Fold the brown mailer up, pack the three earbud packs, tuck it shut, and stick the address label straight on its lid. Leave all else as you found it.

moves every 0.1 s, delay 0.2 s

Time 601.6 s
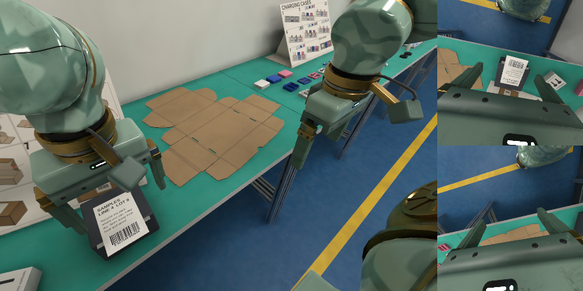C544 R540572318499600500421499438110e602493287 L459572289501600500421500439110e403513243

hold
B500498500
B501494501
R501500500 B503487503
B504480504
L501500501 B505474505
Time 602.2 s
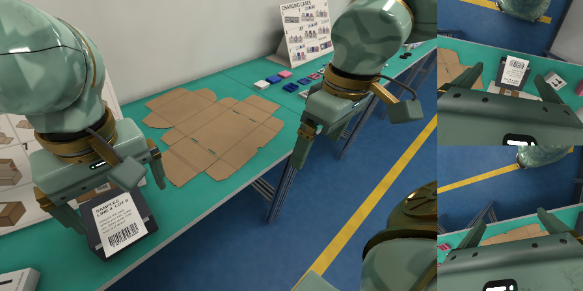C544 R540572318499600500421500438110e603493288 L459573289501600500421501439110e403513243

B506468506
B507462507
B508457508
B509453509
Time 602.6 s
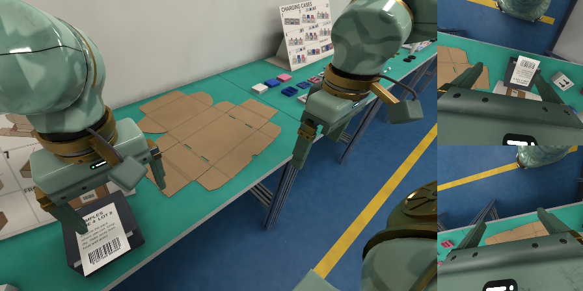C544 R540572318499600500421500438110e603493287 L459573289501600500421501439110e403513243

B510448510
B511445511
B511442511
B511439511
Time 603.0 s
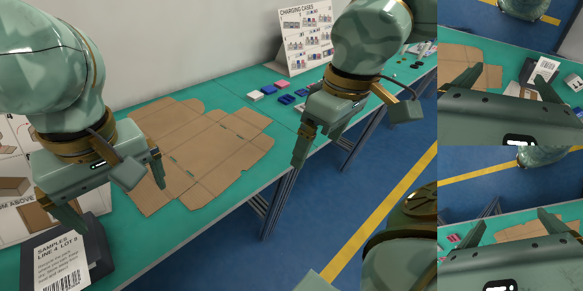C544 R540572318499600500421499438110e602493287 L459573289501600500421501439110e403513243

B512436512
B513435513
B513435512
B513434512
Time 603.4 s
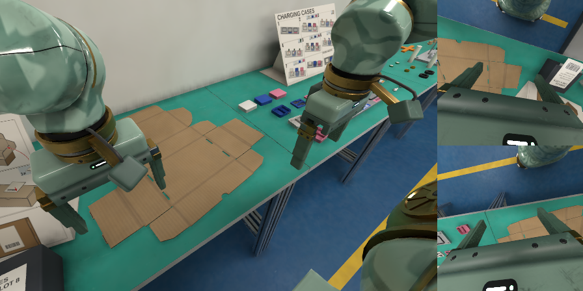C544 R540572318499600500421499438110e600493284 L459572289501600500421500439110e401513241

B512436512
B512438512
B512439512
B511442511
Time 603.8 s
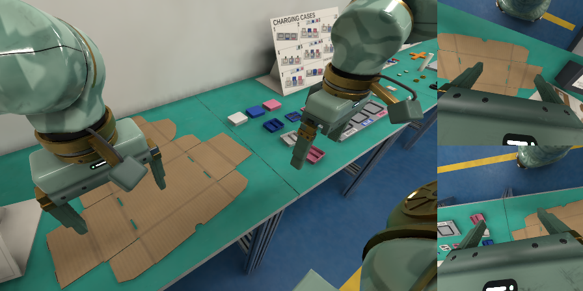C544 R540572318499600500421499438110e602493287 L459573289501600500421500439110e403513243

B510445510
B510449510
B509453509
B508459508
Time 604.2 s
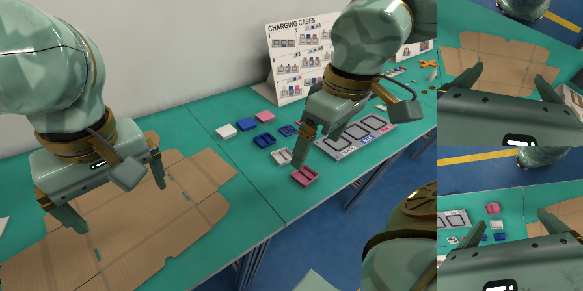C544 R540572318499600500421499438110e601493285 L459573289501600500421500439110e401513241

B507464507
B506470506
B504475504
B503482503
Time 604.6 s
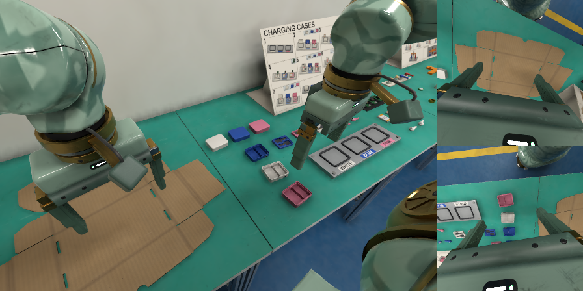C544 R540572318499600500421499438110e602493287 L459573289501600500421500439110e403513243

B502489502
L499499498
hold
hold
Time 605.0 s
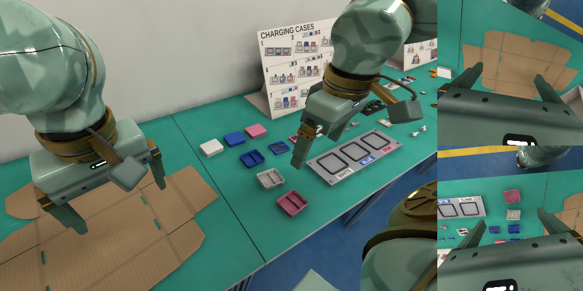C544 R540572318499600500421499438110e602493287 L459573289501600500421500439110e403513242

hold
hold
L481506492
L461513484501500499500
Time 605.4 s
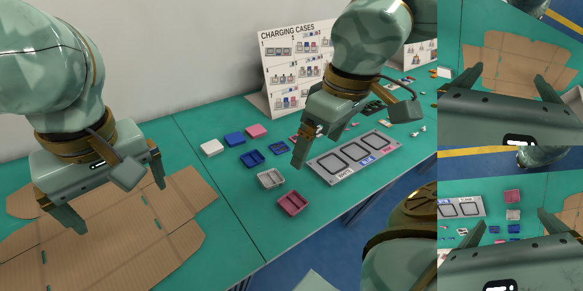C544 R540572318499600500421499438110e602493287 L459572289501600500421500439110e403513243

L452516480
L453515480501500499500
L455515481501500499500e468521464
L454516481
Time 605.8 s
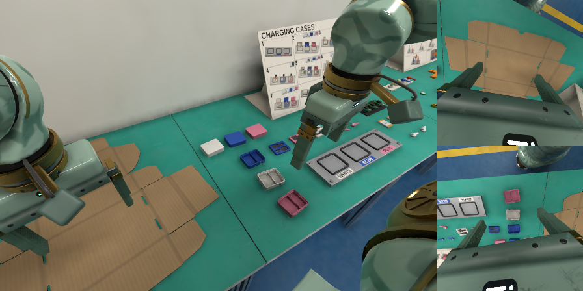C544 R540572318499600500421499438110e603493287 L441578281502600502421503439110e389519230

L453516481500500499500
L453515481500500499500
L454515481501500499500
L458514482
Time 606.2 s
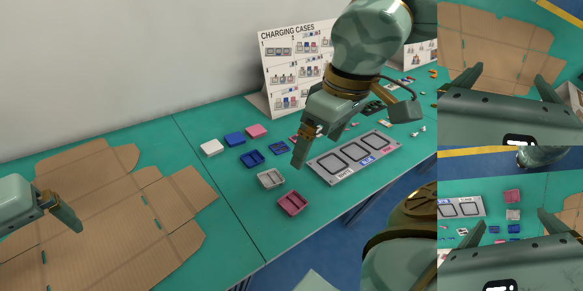C544 R540572318499600500421499438110e603494287 L421585273504600503421505439110e377528213

L473509488
hold
hold
hold
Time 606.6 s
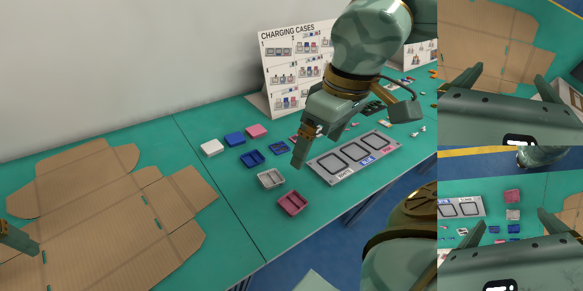C544 R540572318499600500421499438110e603493287 L409590268505600504421506439110e374532202

hold
hold
hold
R498500499499502502500
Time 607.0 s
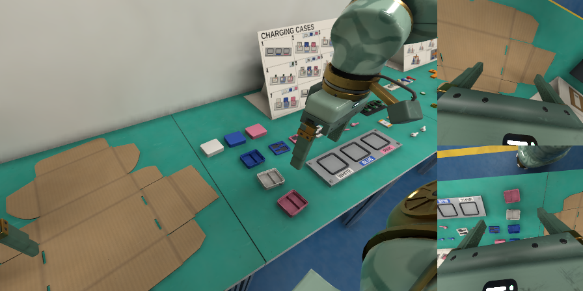C544 R540572318499600500421499438110e602493287 L410590269505600503421506439110e374532202

R494501498499504504500
R490501498498507506500
R486501497496510509500e504508502
R482501497494513512500e506510503
R477501496492516515500e508514504
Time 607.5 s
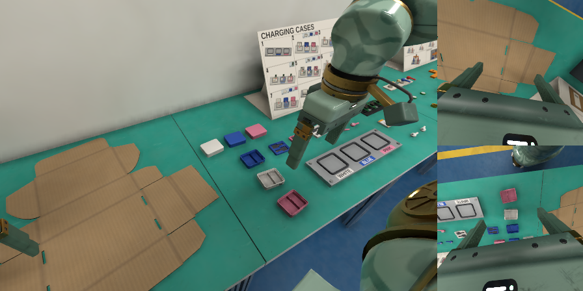C544 R537572317492600498417492445110e604496288 L410589269505600503421506439110e374532202

R473499496490519517500e509517506
R468496496488522519500e509520507
R465492497485524520500e509522508
R463489498481526521500
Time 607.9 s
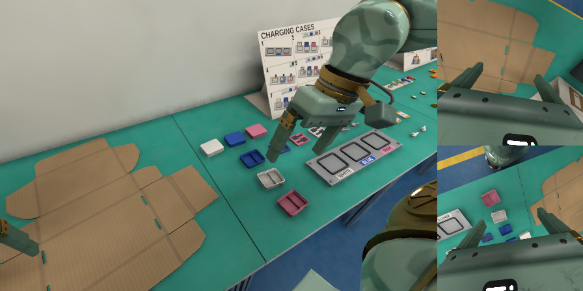C544 R526572315469594489411467470110e607503291 L410589269505600503421506439110e374532202

R460485501476528522500
R459480504472529522500
R458476506467530523500e504532515
R458472509462531522500e502534517
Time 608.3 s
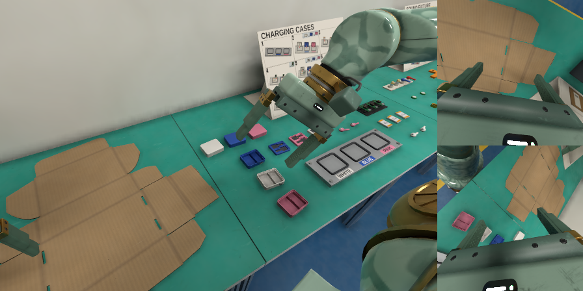C544 R510567315437575480422440519110e610514296 L410590269505600503421506439110e374532202

R460470514458530521500e498534519
R463470519453528520500e495532520
R464472523448526519500e491533523
R466475526444525518500e486531524
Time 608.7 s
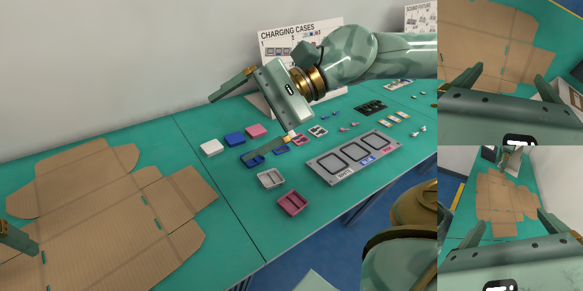C544 R493555319410540480461453579110e609528304 L410589268505600503421506439110e374532202

R467481527442522515500e483528524
R467489529439520513500e478528526 L500500499
R466496529436518511500e474525527
R466505526436516508500
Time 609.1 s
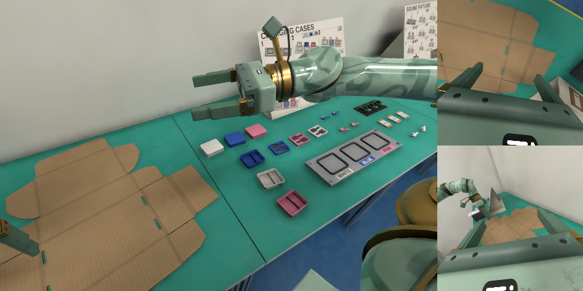C544 R478545330400506493495528596110e602541315 L410590269505600503421506439110e374532202

R464514521437514505500
R464524516437514502500
R464532509439514499500e463510524
R467538502441515496500e461503522
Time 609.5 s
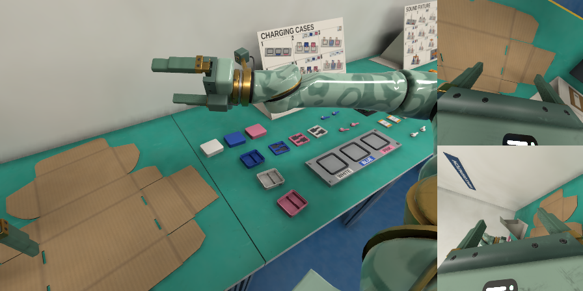C544 R464547339401500510505590542110e592547323 L409590269505600503421506439110e374532202

R470542496444517493500e460499520
R476543492447519490500e460496517
R483542489450521488500e461492515
R490538488452524487500e464490512
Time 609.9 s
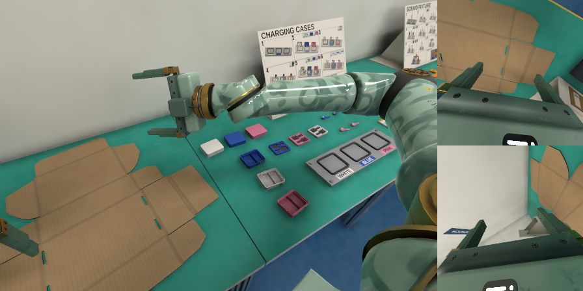C544 R448565340406526522511584447110e572549334 L410590268505600503421506439110e374532202

R497532487456526486500e467489509
R503527484460526485500e471488507
R507523481465525484500e473488505
R509520479470524483500e474488504
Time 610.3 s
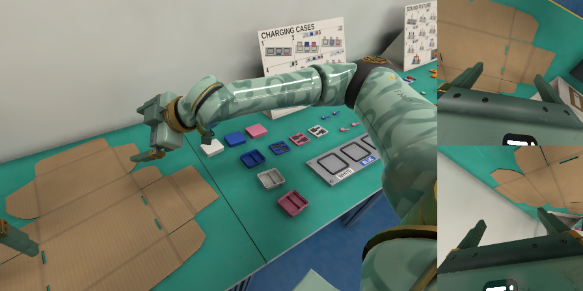C544 R444580335423560521496529404110e558544338 L410589268505600503421506439110e374532202

R512515477473524483500
R514511476477522483500
R515507477481520483500e478488500
R516505478485519483500e480490500
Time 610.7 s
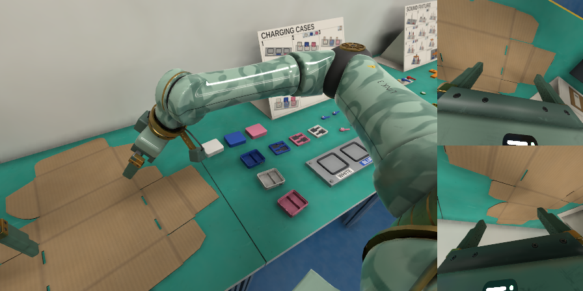C544 R449589326448584512464491407110e548539339 L410589268505600503421506439110e374532202

R516502479487517484500e482490499
R514500482490515485500e484490499
R513498483492513487500e485490498
R512497485494511488500e489492499
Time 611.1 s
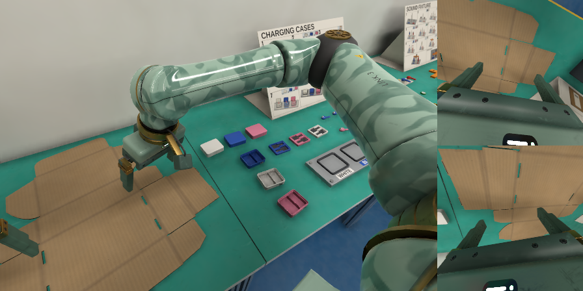C544 R455591317472596503438485423110e540535339 L410589268505600503421506439110e374532202

R511497488495509490500e489493498
R509497490496507491500e490493498
R507497492497505493500e494496499
R505497494498504495500e495498499
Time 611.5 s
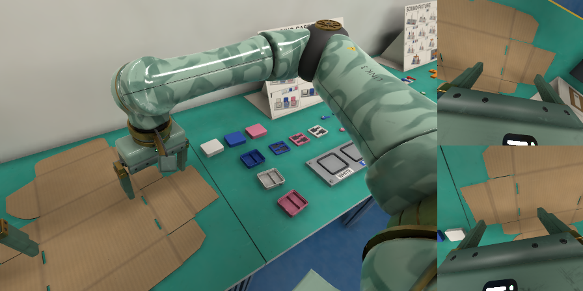C544 R460590312489599498425490435110e535531338 L410589268505600503421506439110e374532202

R503498497
hold
hold
hold
